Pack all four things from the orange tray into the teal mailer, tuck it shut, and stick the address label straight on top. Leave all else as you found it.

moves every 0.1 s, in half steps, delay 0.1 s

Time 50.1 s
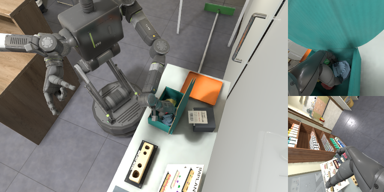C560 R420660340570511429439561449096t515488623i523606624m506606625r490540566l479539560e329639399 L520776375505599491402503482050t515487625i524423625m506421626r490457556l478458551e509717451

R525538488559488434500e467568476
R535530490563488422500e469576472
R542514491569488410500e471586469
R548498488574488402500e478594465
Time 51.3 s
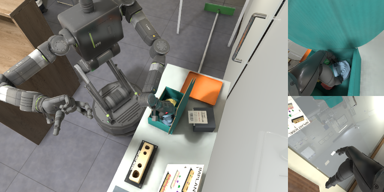C560 R434654313549474417585492552096t515488623i523606624m506606625r490540566l479539560e326691379 L520776375505599491402504482050t515487625i524423625m506421626r490457556l478458551e510717452

R520562377601516409500e579578457
R533594387601518420500e587570460
R550616406598518431500
R563628430594518444500
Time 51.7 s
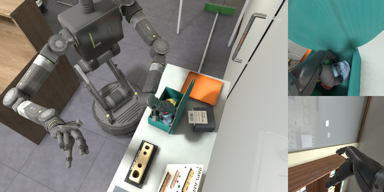C560 R438670289534512407560421511096t515488623i523606624m506606625r490540566l479539560e341706370 L520776375505599491402503482050t515487625i524423625m506421626r490457556l478458551e510717452

R575634458589518458500e590534474
R579630482582516468500e583520478
R579622502573514477500e579514482
R575608518565514485500e575512487
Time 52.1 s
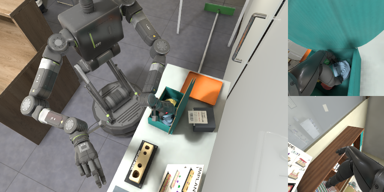C560 R454701281534558426531419450096t515488623i523606624m506606625r490540566l479539560e362714363 L520776375505599491402503482050t515487625i524423625m506421625r490457556l478458551e510717452

R567592526555512492500e566506490
R557574531544508495500e555502492
R544558529535506498500e542502497
R531538525525504500500e533500498
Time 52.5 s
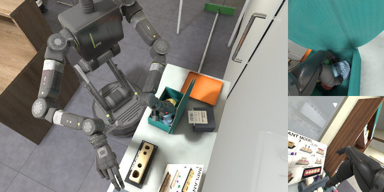C560 R465717286533576444524436427096t515488623i523606624m506606625r490540566l479539560e372715362 L520776375505599491402503482050t515487625i524423625m506421625r490457556l478458551e510717452

R519522518516504501500e521500498
R509506511506502500500
R501500504
hold
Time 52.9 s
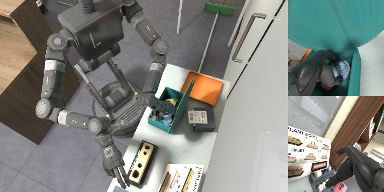C560 R469722289532581452523444421096t515488623i523606624m506606625r490540566l479539560e376715361 L520776375505599491402503482050t515487625i524423625m506421626r490457556l478458551e510717452

hold
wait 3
R500494506
R500492506
hold
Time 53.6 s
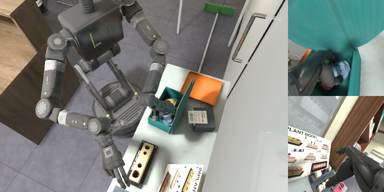C560 R469722289532581451523444421096t515488623i523606624m506606625r490540566l479539560e376715361 L520776375505599491402503482050t515487625i524423625m506421625r490457556l478458551e510717452

hold
hold
R511500514508496497500t500503501i500494501m500497500 Lt500484498i499505500m500509498
R521504524517492494500t500509501i500488501m500491500 Lt500495500i500501500m500503500
